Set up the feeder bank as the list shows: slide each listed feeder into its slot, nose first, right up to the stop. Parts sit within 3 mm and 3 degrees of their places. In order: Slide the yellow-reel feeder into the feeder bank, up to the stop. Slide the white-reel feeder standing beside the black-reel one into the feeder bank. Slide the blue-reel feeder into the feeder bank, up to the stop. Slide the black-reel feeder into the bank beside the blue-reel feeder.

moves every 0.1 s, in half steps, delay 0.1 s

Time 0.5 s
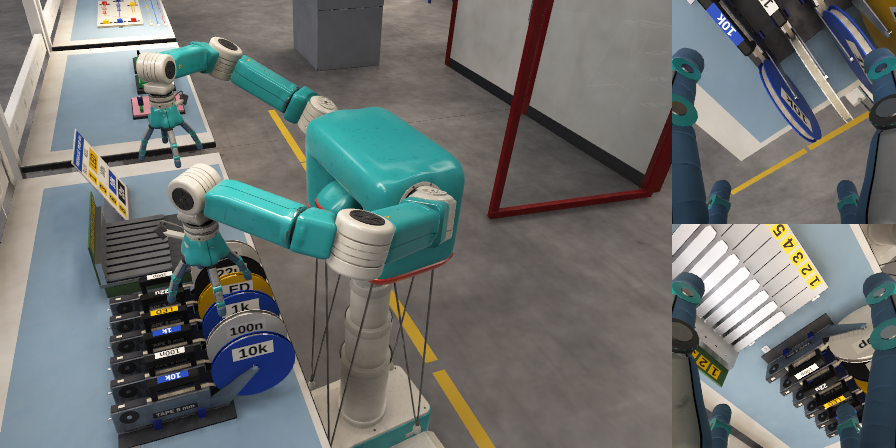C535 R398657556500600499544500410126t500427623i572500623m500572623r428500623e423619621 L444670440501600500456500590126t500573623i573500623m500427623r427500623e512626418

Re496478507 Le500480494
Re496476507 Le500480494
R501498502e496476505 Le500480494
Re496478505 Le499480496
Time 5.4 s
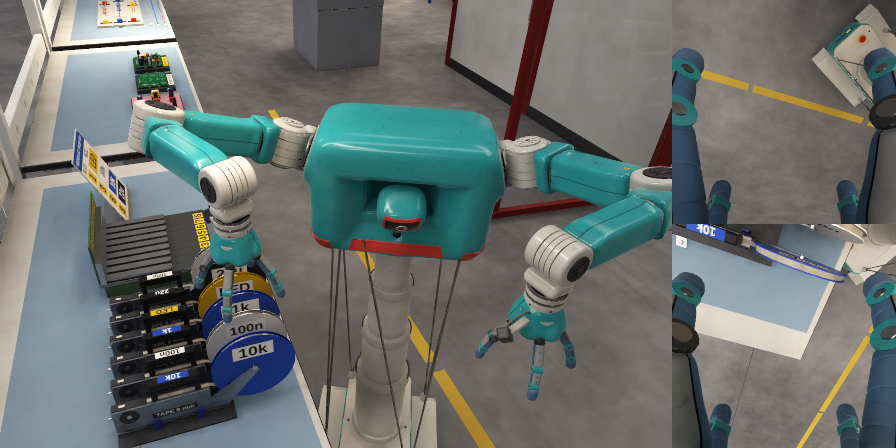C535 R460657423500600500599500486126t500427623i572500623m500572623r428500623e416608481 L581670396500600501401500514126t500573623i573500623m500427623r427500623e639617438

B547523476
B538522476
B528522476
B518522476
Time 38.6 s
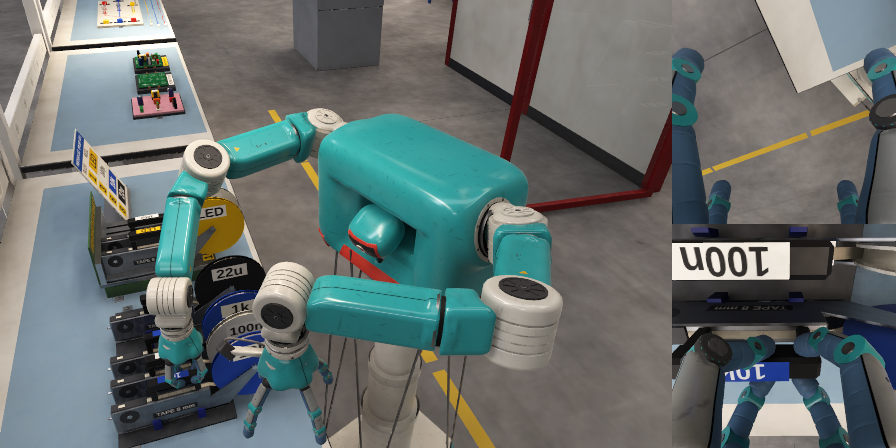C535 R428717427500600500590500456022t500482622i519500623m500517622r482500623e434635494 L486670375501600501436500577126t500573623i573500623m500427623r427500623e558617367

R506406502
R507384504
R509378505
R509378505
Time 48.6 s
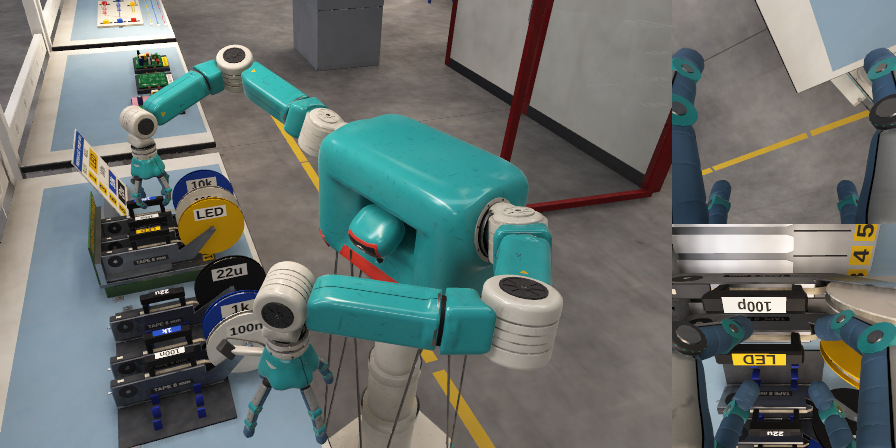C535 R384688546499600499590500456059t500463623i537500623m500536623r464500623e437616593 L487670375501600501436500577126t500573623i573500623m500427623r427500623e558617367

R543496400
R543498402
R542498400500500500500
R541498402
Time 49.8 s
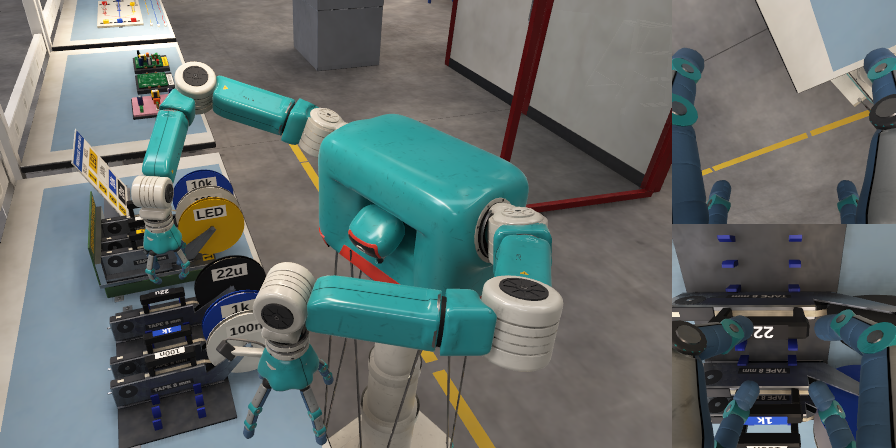C535 R406703490500600500590500456060t500463623i537500623m500536623r464500623e420615552 L487670375501600501436500577126t500573623i573500623m500427623r427500623e558617367

R502500501
hold
hold
R502508501
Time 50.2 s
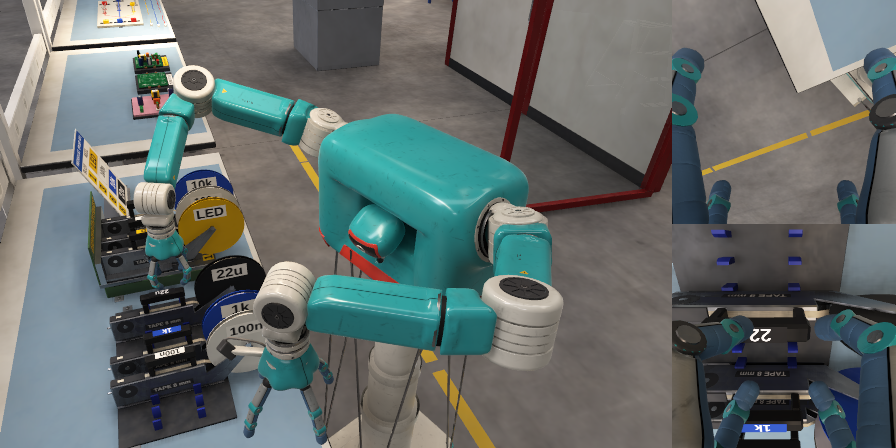C535 R406705490499600500590500456060t500463623i537500623m500536623r464500623e419616551 L487670375501600501436500577126t500573623i573500623m500427623r427500623e558617367

R502522501t500504500i496500500m500496500r504500500
R502538501i495500500r505500500
R502546501t500504500m500496500r505500500
R502542501t500504500i495500500m500496500r505500500
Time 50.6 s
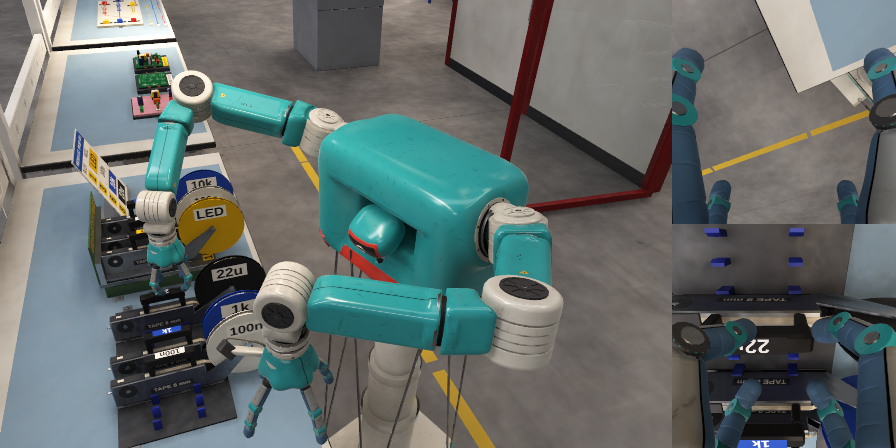C535 R406711489499600500590500456053t500467623i533500623m500533623r467500623e419619550 L487670375501600501436500577126t500573623i573500623m500427623r427500623e558617367

R502530501t500504500i495500500m500496500r505500500
R501514502t500504500m500496500r505500500
Rt500504500i495500500m500496500r505500500
Rt500504500i496500500m500496500r505500500
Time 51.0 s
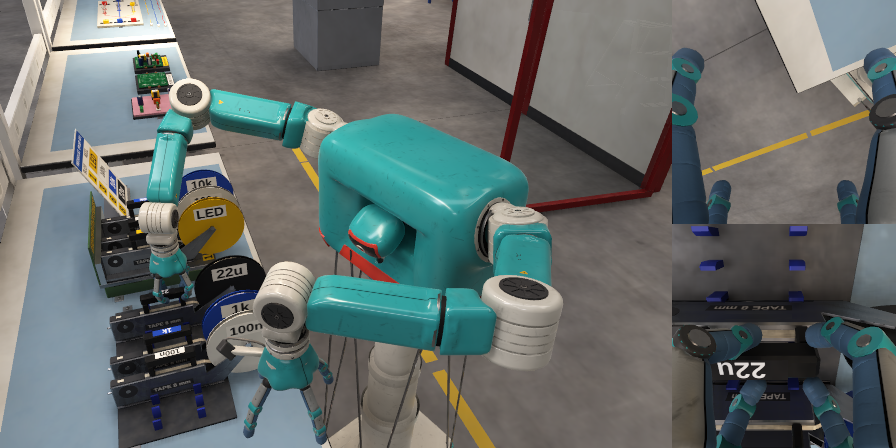C535 R406717489499600500590500456045t500471623i528500623m500529623r472500623e418623548 L487670375501600501436500577126t500573623i573500623m500427623r427500623e558617367

Rt500504500i496500500m500496500r505500500
Rt500504500i495500500m500496500r505500500
Rt500504500m500496500r505500500
Rt500504500i495500500m500496500r505500500
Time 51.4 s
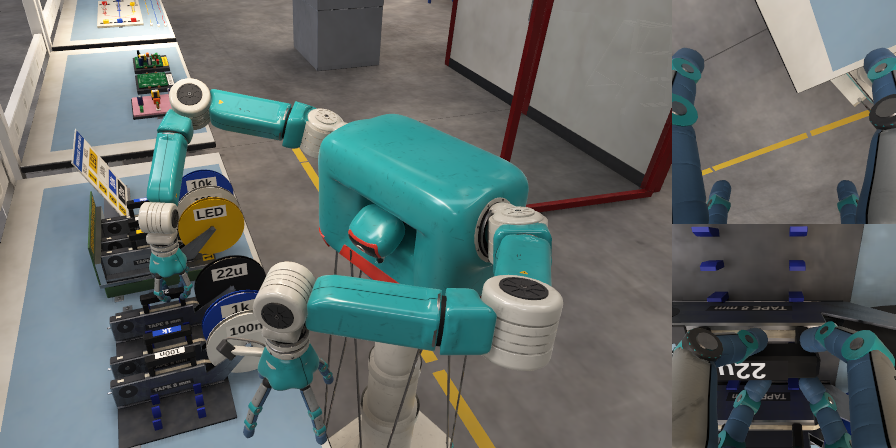C535 R406717490499600500590500456035t500476623i523500623m500525623r478500623e418623548 L487670375501600501436500577126t500573623i573500623m500427623r427500623e558617367

Rt500504500i495500500m500496500r505500500
Rt500504500i499500500m500496500r501500500
Rt500499500i501500500m500496500
R502498501m500496500
Rt500505498i492500497m500495498r508500497
Rt500517493i477500489m500482491r522500489
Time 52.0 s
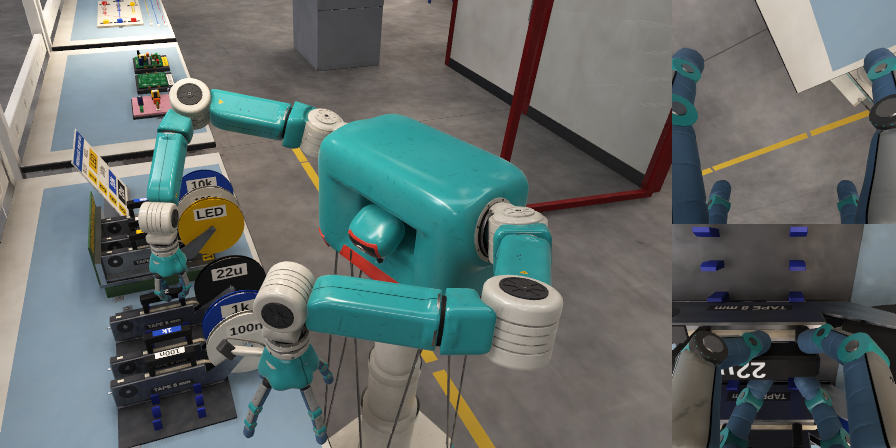C535 R406717490499600500590500456028t500478623i523500624m500519623r480500624e418623548 L487670375501600501436500577126t500573623i573500623m500427623r427500623e558617367

Rt500525486i466500478m500471480r533500478
R502494501t500526484i465500475m500468476r535500474
R502480501t500522486i468500478m500471480r532500477
R502460501t500523486i467500477m500470479r533500476
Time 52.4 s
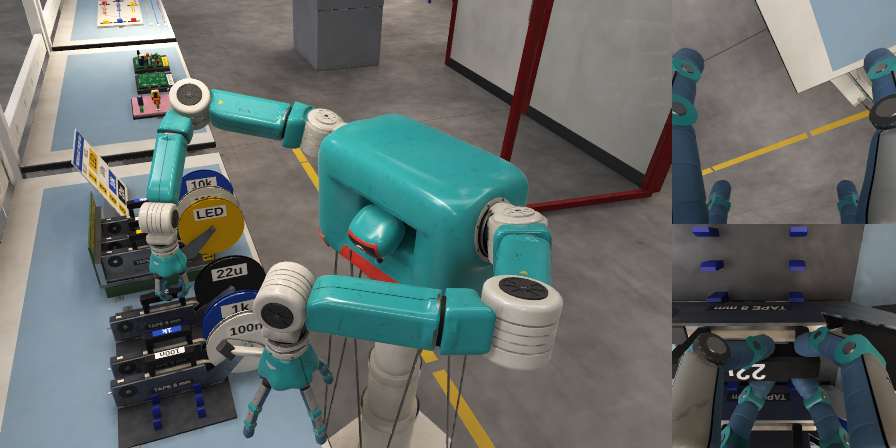C535 R406717490500600500590500456022t500482622i519500623m500517622r483500623e418623548 L487670375501600501436500577126t500573623i573500623m500427623r427500623e558617367

R502430499t500524485i466500475m500469477r534500474
R504404501
R508388502
R508384502e519448526
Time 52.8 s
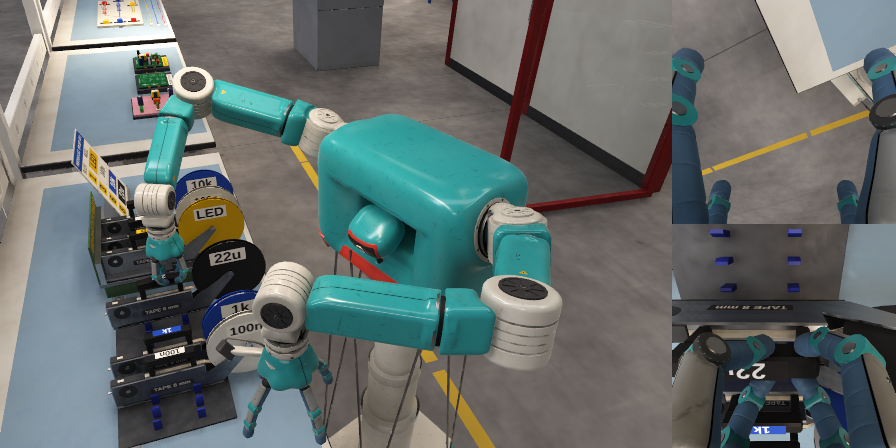C535 R406703490500600500590500456022t500482622i519500622m500517622r483500623e419617552 L487670375501600501436500577126t500573623i573500623m500427623r427500623e558617367

R510386503e521452523
R509386505e521458523
R508384507e521462523
R507384510e521464523
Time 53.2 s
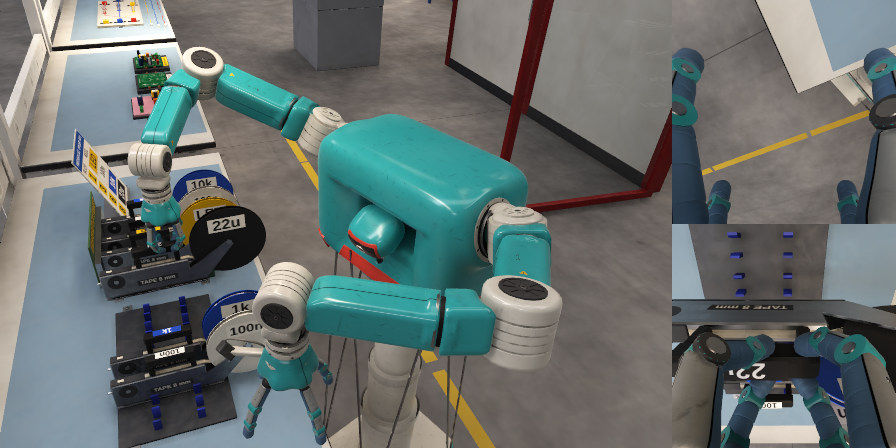C535 R408679490500600500590500456022t500482622i519500622m500517622r483500623e424607558 L487670375501600501436500577126t500573623i573500623m500427623r427500623e558617367

R505388520e521470527
R499392533e523474536
R491402552e522482546
R486414569e524492555
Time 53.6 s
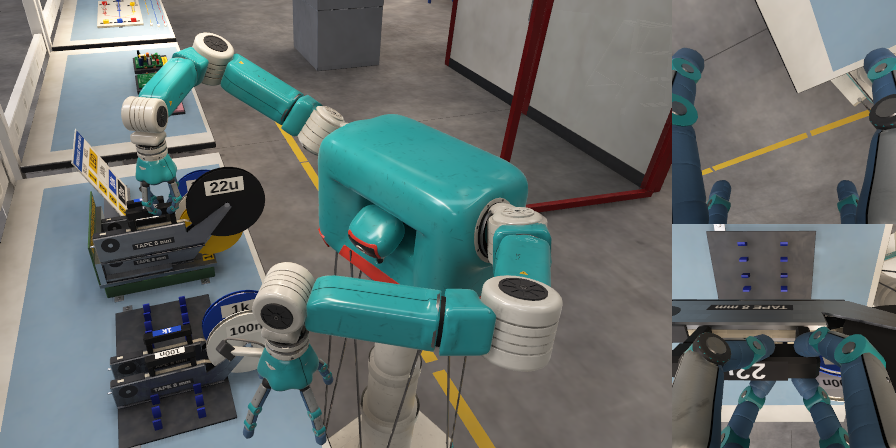C535 R408657496500600499590500456022t500482622i519500622m500517622r483500623e428601564 L487670375501600501436500577126t500573623i573500623m500427623r427500623e558617367

R480434584e523504563
R477448593e523512565
R474464599e525518565
R472476602e525524564
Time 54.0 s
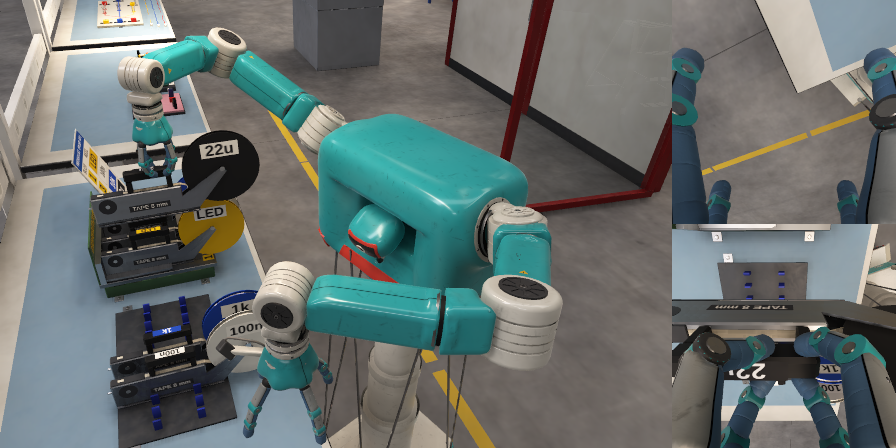C535 R403645514500600499590500456022t500482622i519500622m500517622r483500623e433601577 L486670375501600501436500577126t500573623i573500623m500427623r427500623e558617367

R470484604502500499500
R471488602
R471492602
R471492602
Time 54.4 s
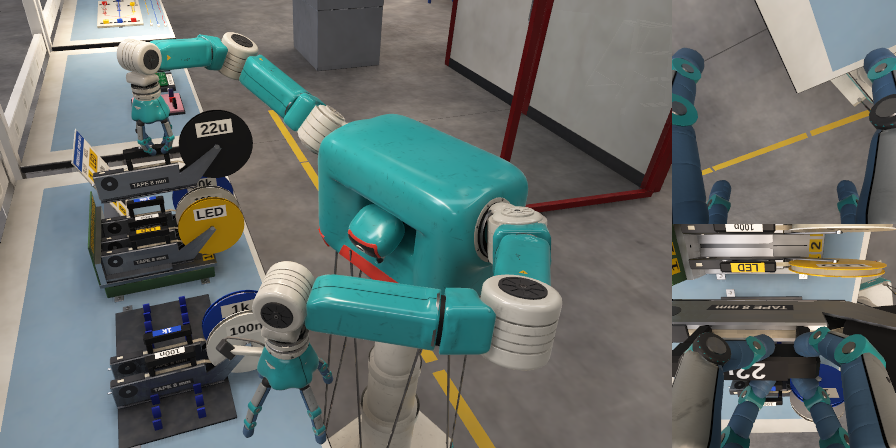C535 R397644537501600500590499456022t500482622i519500622m500517622r483500623e439607590 L486670375501600501436500577126t500573623i573500623m500427623r427500623e558617367

R471492602
R471492602500502500500
R471490602
R471490602500500500500
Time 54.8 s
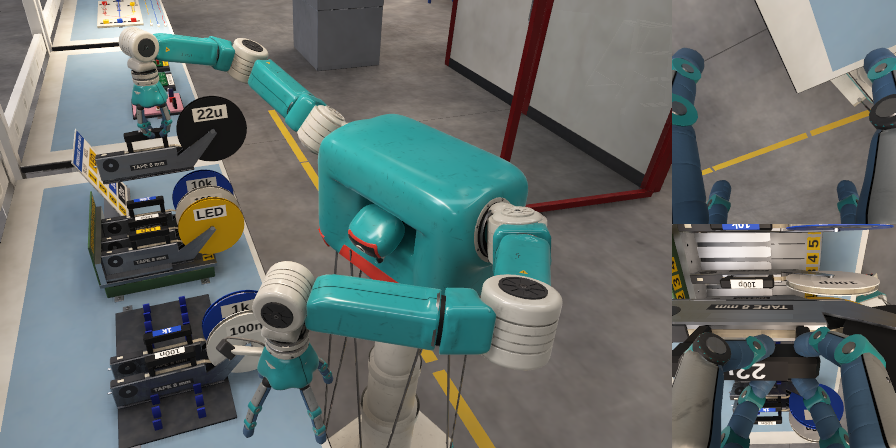C535 R390644559501600500590499456022t500482622i519500622m500517622r483500623e444613599 L487670375501600501436500577126t500573623i573500623m500427623r427500623e558617367

R472496602
R477502602i466499476r534499475
R486516600i466499476r534499475
R498530593i466499476r534499475
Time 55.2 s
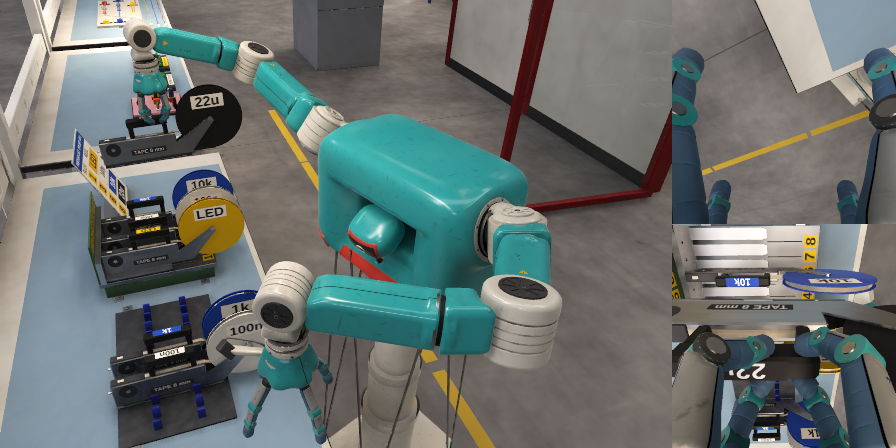C535 R384646581502600500590498456022t500482622i519500623m500517622r483500623e448616603 L487670375501600501436500577126t500573623i573500623m500427623r427500623e558617367

R516550580i466499475r534499474e534536535
R532566563i466499475r534499474
R544576544500500500500i466499476r534499475
R551580531i466499475r534499474
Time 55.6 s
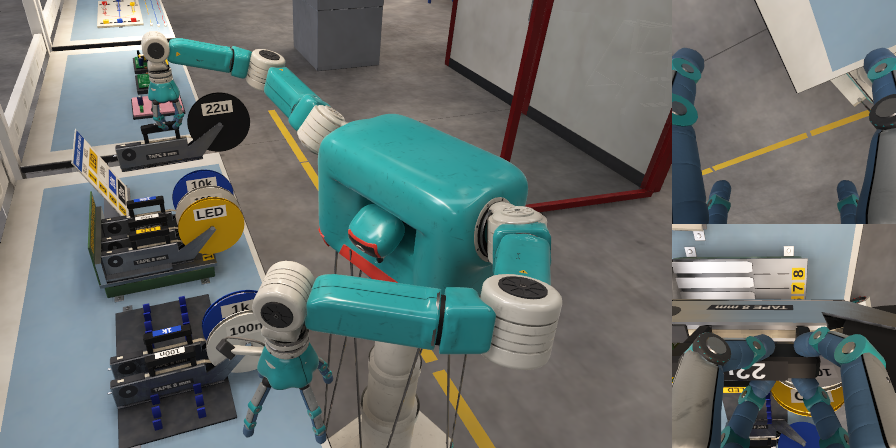C535 R388660597502600500590499456022t500482622i519500623m500517622r483500623e455623610 L487670375501600501436500577126t500573623i573500623m500427623r427500623e558617367

R556582522i466499476r534499475
R557580521i466499475r534499474
R557580519i466498475r534498474e560510524
R555580518i466498475r534498474e549492516
